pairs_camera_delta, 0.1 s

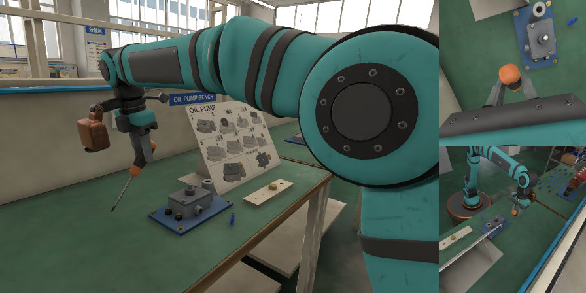R -200 20 706, 9 91 42, 75 21 -62, 33. Camera 390, 4 -96 -28

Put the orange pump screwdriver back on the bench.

position x=-31 y=+29 z=-12 rotation rx=-8.0 ry=-2.8 rz=+6.7 grip=-18
